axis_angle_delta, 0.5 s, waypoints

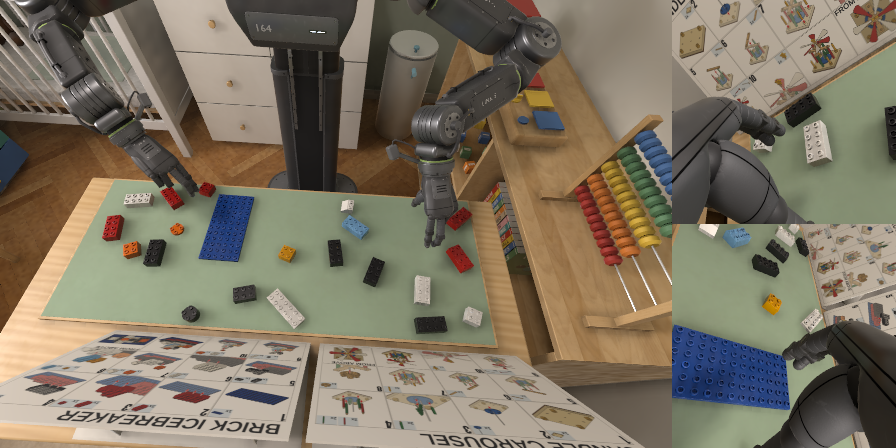R 388 -231 152, 0 0 -100, 50 86 0, 81, tips 13 -11 103, 20 89 104, 5 90 105, -8 34 56, -18 32 50. L 460 312 152, 0 0 -100, -97 -26 0, 81, tips 13 11 103, 20 -89 104, 5 -90 105, -8 -34 56, -18 -32 50. Base. Camera 803 132 700, -51 0 -86, -5 100 3

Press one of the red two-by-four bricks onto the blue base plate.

right position: -3.6 -7.7 -9.2; rotation: -0.02 0.01 -1.00 14.0; thumb: 0.0 0.0 0.0; index: 0.0 0.0 0.0; middle: 0.0 0.0 0.0; ring: 0.0 0.0 0.0; little: 0.0 0.0 0.0
left position: 1.1 10.1 -7.7; rotation: 0.03 0.00 1.00 9.3; thumb: 0.0 0.0 0.0; index: 0.0 0.0 0.0; middle: 0.0 0.0 0.0; ring: 0.0 0.0 0.0; little: 0.0 0.0 0.1
base: 0.0 0.0 0.0
